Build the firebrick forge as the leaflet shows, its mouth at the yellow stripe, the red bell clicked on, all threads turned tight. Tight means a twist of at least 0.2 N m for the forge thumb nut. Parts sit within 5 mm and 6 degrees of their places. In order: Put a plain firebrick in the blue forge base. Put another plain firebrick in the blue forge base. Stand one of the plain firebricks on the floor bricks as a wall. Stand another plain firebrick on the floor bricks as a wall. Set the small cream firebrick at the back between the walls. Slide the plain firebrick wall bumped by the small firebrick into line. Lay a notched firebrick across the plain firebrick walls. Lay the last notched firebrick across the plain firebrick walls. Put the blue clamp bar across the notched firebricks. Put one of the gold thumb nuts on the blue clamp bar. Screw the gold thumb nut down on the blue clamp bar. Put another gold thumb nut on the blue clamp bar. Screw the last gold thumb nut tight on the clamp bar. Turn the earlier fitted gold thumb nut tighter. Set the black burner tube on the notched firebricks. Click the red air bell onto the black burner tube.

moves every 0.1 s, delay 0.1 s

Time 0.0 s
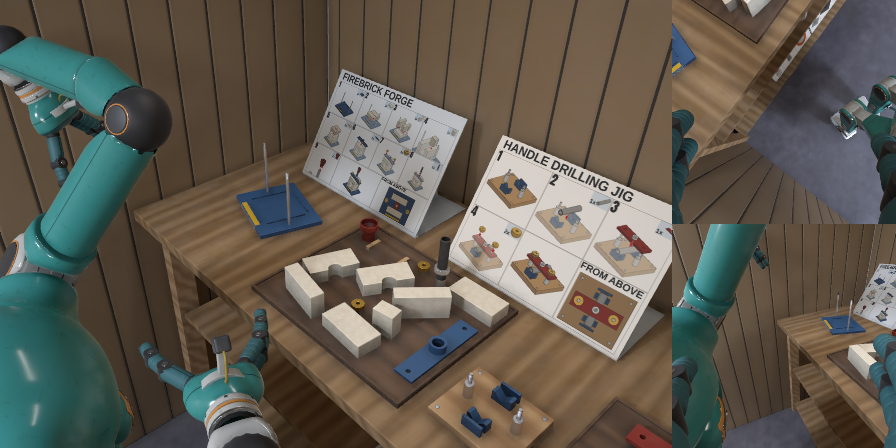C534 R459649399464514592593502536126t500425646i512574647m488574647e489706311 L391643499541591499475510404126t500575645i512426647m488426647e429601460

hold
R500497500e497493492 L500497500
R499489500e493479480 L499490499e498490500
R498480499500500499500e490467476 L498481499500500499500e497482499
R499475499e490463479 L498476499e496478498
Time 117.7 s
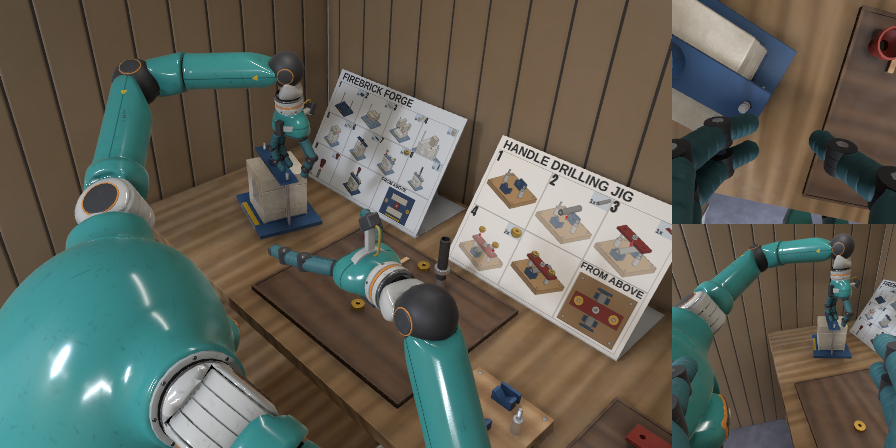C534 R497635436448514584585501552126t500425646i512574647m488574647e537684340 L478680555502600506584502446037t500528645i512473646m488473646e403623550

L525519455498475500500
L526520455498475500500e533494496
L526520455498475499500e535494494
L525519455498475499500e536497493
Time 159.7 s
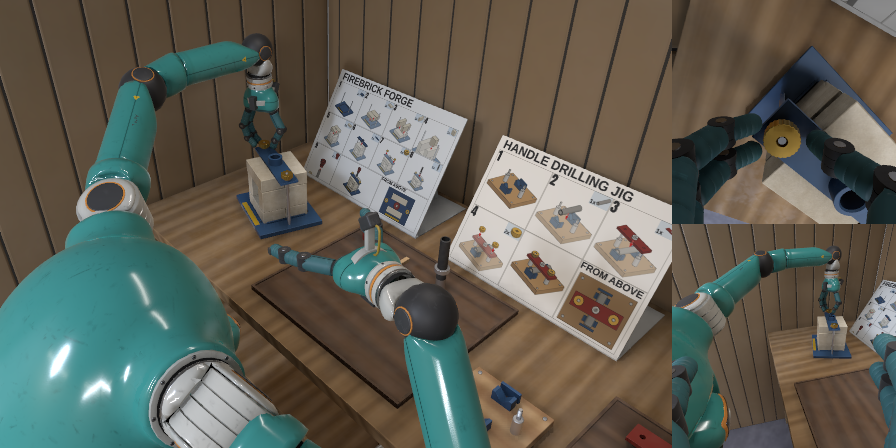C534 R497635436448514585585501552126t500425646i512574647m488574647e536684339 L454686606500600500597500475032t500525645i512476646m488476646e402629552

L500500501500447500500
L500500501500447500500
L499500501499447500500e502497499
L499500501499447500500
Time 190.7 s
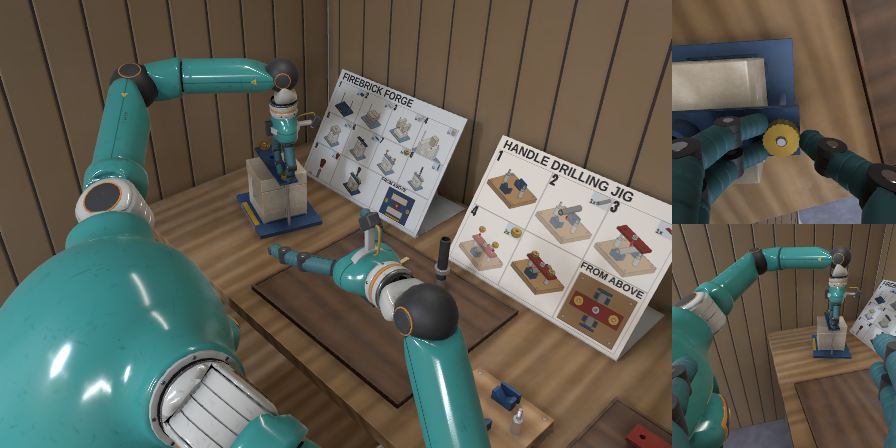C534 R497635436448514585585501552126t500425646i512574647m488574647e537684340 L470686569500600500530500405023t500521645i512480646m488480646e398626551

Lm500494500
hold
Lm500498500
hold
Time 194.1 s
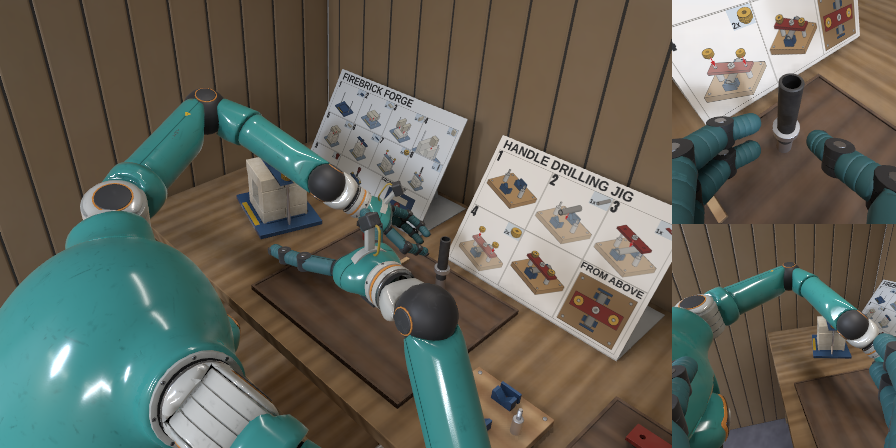C534 R497635436448514585585501552126t500425646i512574647m488574647e537684340 L542695513581558496495500400033t500526645i512475647m488475647e433639550

L512507497500499501500
L518509496
L520509497t500496500i500504500m500505499
L517507498i500505500m500506499e516503493
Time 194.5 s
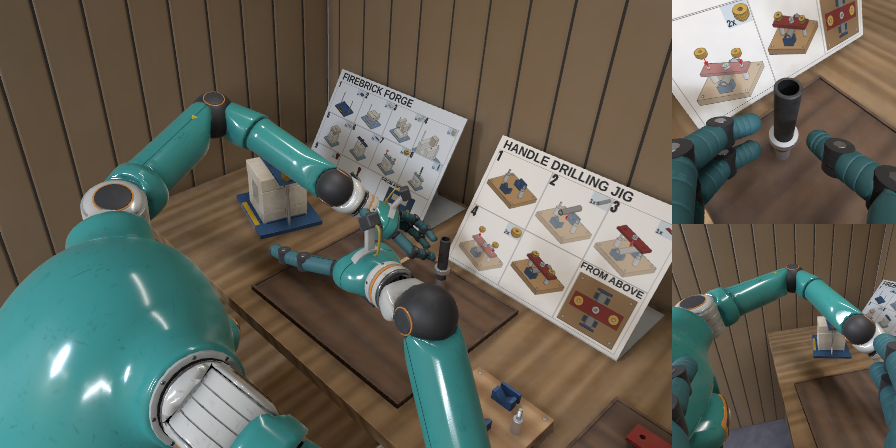C534 R497635436448514585585501552126t500425646i512574647m488574647e537684340 L548699511580559496495500400033t500526645i512475647m488475647e440642548

L512505499t500495500m500506500
L507502500t500496500i500505500m500505500
Lt500496500i500505500m500504500
L500500500t500496500i500505500m500505500
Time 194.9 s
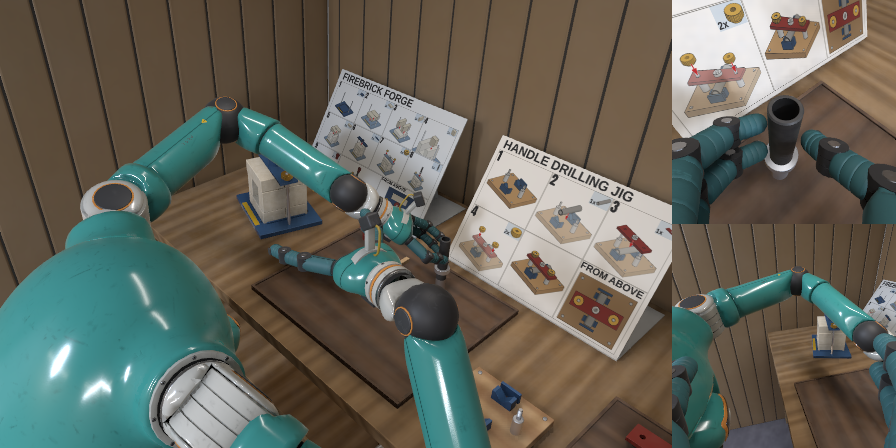C534 R497635436448514585585501552126t500425646i512574647m488574647e537684340 L553700511580559496496500400022t500520645i512481647m488482647e443642547

Lt500496500i500505500m500505500
Lt500498500i500505500m500502500
Lt500495498i500504498m500504498
Lt500484493i500512495m500512495
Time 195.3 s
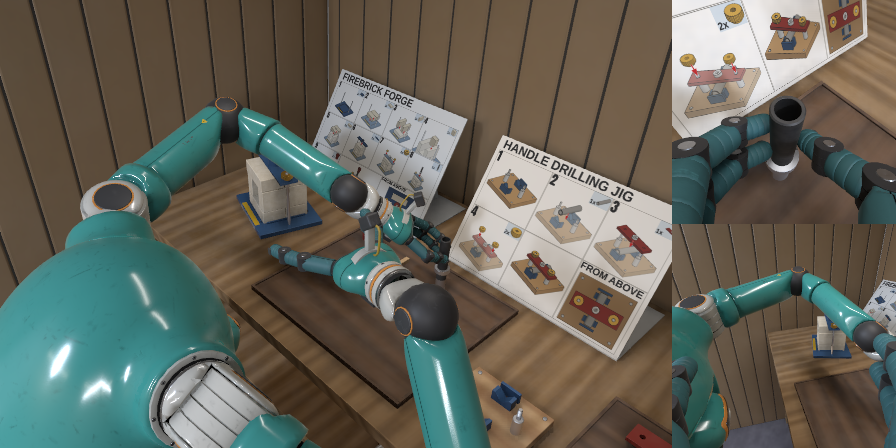C534 R497635436448514585585501552126t500425646i512574647m488574647e537684340 L552700511581559496496500400016t500518646i512485647m488484647e443642547

Lt500473486i500519491m500520491
Lt500471484i500522490m500522490
Lm500522490
Lt500473485i500523489
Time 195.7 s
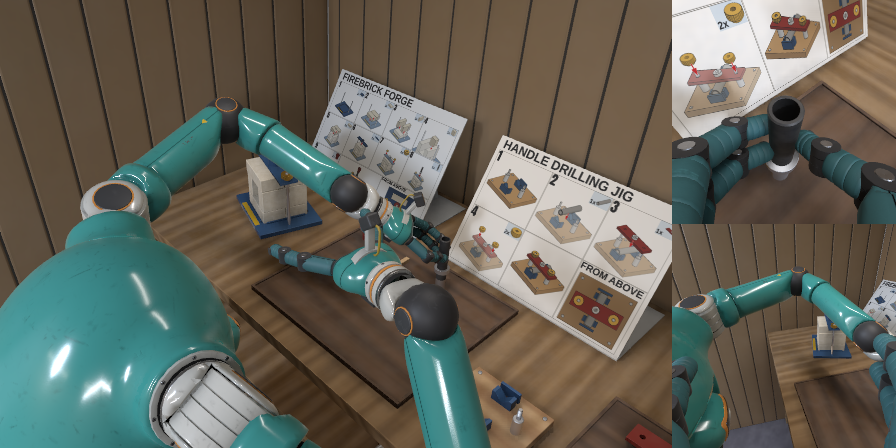C534 R497635436448514585585501552126t500425646i512574647m488574647e537684340 L552700511580559496496500400013t500515644i512485646m488485646e443642547

hold
L500498500t500476487i500521490m500521491
L500491500t500481491i500517493m500516494
L500482500t500482492i500516493
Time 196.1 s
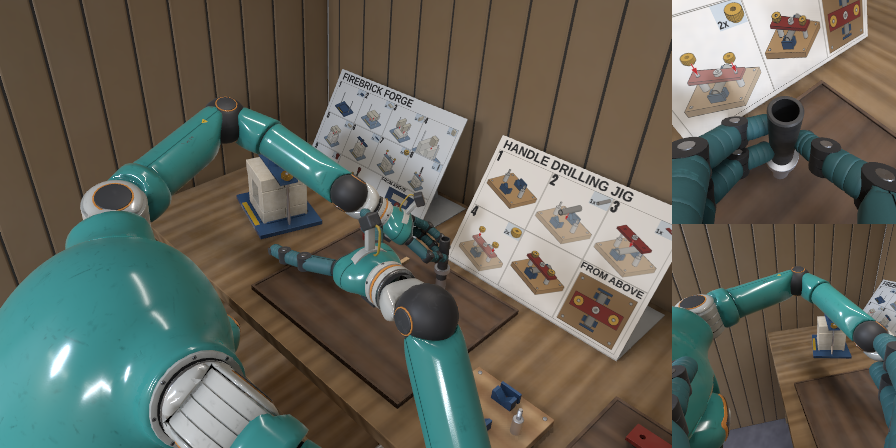C534 R497635436448514585585501552126t500425646i512574647m488574647e537684340 L552699511580559497496500400013t500515644i512485646m488486646e443641547

L497473502t500479490i500519492m500518493
L491470506t500480490i500518492m500517493
Re500500500 L479473517500500501500t500477489i500520491m500516493e474477506
L468480527t500475486i500522489m500517492e462479509
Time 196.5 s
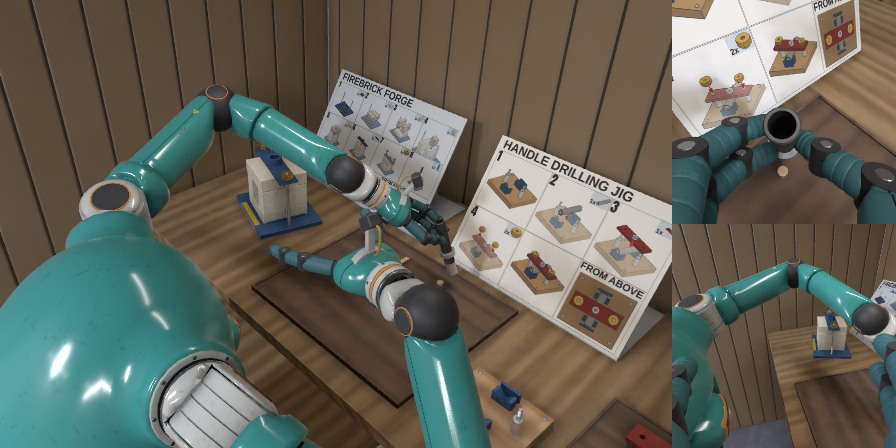C534 R497635436448514585585501552126t500425646i512574647m488574647e537684340 L548688515580560497496500400011t500515644i512485646m488488645e436633548

L462483532500501502500t500473486i500524489m500518492
L461485533
L461484533500500502500t500474486
L460485533501500502500
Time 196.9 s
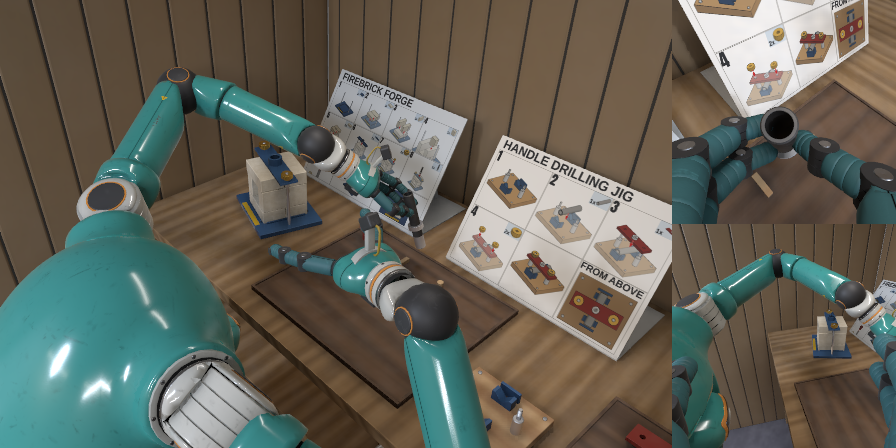C534 R497635436448514585585501552126t500425646i512574647m488574647e536684340 L531681529579562496496500400010t500514644i512484647m488488646e416628552

L461484532501501502500
L460484533500500503500
L461484533
L461484533500501502500i500525488m500519491
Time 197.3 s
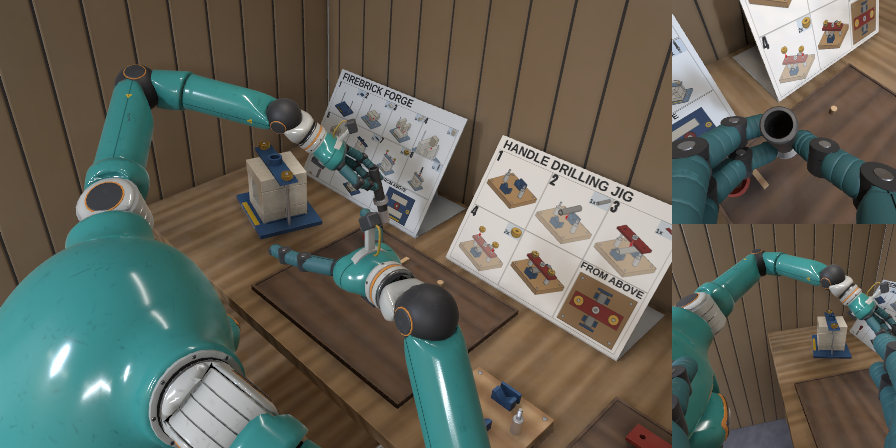C534 R497635436448514585585501552126t500425646i512574647m488574647e536684340 L514674543577564497496500400010t500514644i512484647m488488646e395628551

L461485533500501502500
L460484533500500502500
L460484533500500503500
L461484532
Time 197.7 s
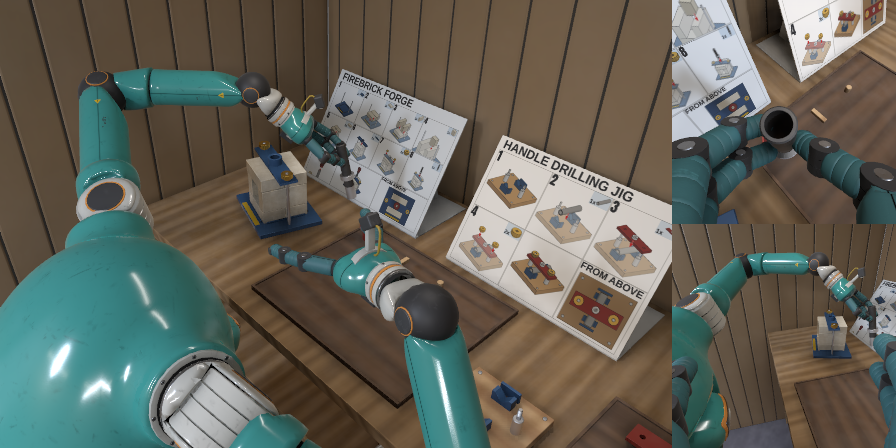C534 R497635436448514585585501552126t500425646i512574647m488574647e536684340 L497667557575566496495500400010t500514644i512484647m488488646e379630548

L461485532500501502500
L461484533501500502500
L461484533501500502500e483508494
L461484533500500502500t500476487i500526487
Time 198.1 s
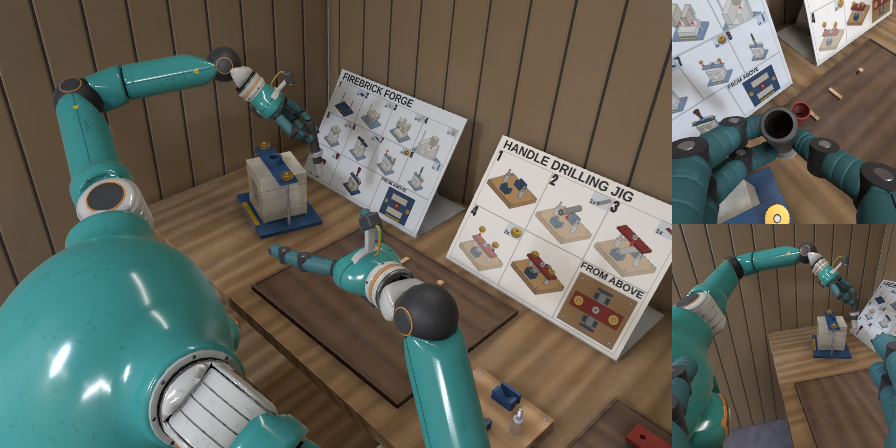C534 R497635436448514585585501552126t500425646i512574647m488574647e536684340 L479661572573568497495500400010t500514644i512484647m488488646e369633544

L462485531500500502500
L464488530500500502500
L470494525500500502500
L476501520
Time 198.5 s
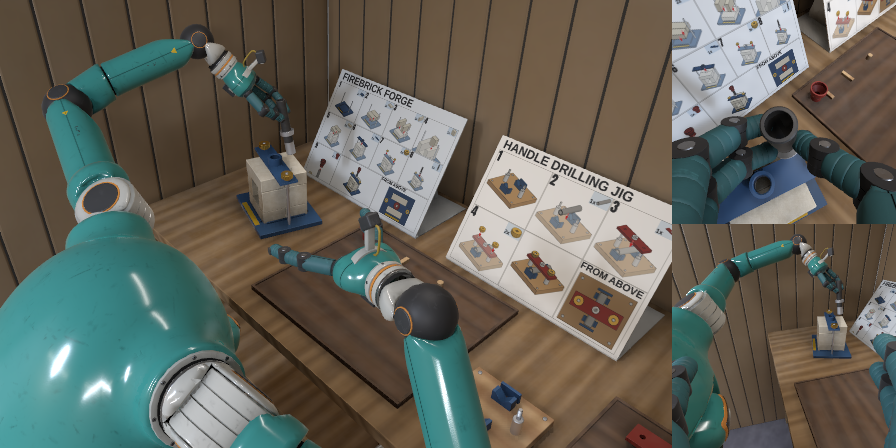C534 R497635436448514585585501552126t500425646i512574647m488574647e537684340 L464656584571570496495500400010t500514644i512484647m488488646e366634542

L486508512500500501500
L495511505
L499507501
hold
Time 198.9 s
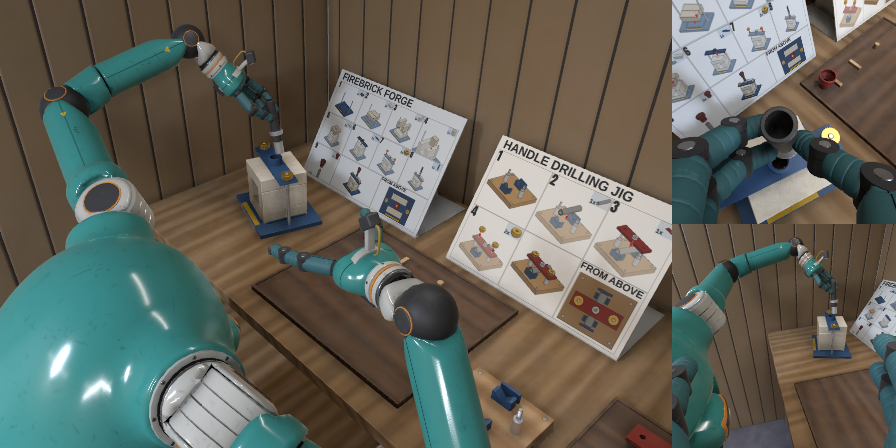C534 R497635436448514585585501552126t500425646i512574647m488574647e537684340 L460659587571571496495500400010t500514644i512484647m488488646e364635542

hold
L500500500502500502500
L501501499503500505500
L501502498504500507500
